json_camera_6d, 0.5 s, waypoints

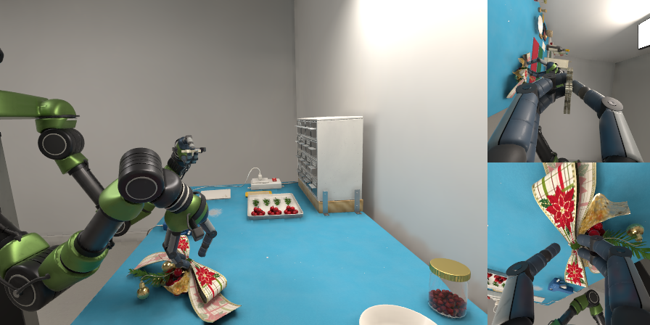R -114 206 592, 2 90 43, -85 24 -47, 25, tips 0 -22 146, 12 20 146, -12 21 146. L -175 -39 900, 43 11 -90, -3 -99 -13, 1, tips 0 9 144, 12 -8 146, -12 -8 145. Camera 364, -6 -98 -17
{"right": {"position": [-0.114, 0.206, 0.592], "rotation": [0.533, 0.352, -0.769, -0.846, 0.245, -0.474], "gripper": 0.025, "thumb": [0.000, -0.022, 0.146], "index": [0.012, 0.020, 0.146], "middle": [-0.012, 0.021, 0.146]}, "left": {"position": [-0.175, -0.039, 0.900], "rotation": [0.901, -0.080, 0.425, -0.026, -0.991, -0.133], "gripper": 0.001, "thumb": [0.000, 0.009, 0.144], "index": [0.012, -0.008, 0.146], "middle": [-0.012, -0.008, 0.145]}}

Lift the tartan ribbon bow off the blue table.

{"right": {"position": [-0.114, 0.207, 0.592], "rotation": [0.533, 0.352, -0.770, -0.846, 0.244, -0.474], "gripper": 0.025, "thumb": [0.000, -0.022, 0.146], "index": [0.012, 0.023, 0.147], "middle": [-0.012, 0.018, 0.146]}, "left": {"position": [-0.175, -0.039, 0.900], "rotation": [0.901, -0.080, 0.425, -0.026, -0.991, -0.133], "gripper": 0.001, "thumb": [0.000, -0.015, 0.131], "index": [0.012, 0.017, 0.130], "middle": [-0.012, 0.017, 0.130]}}
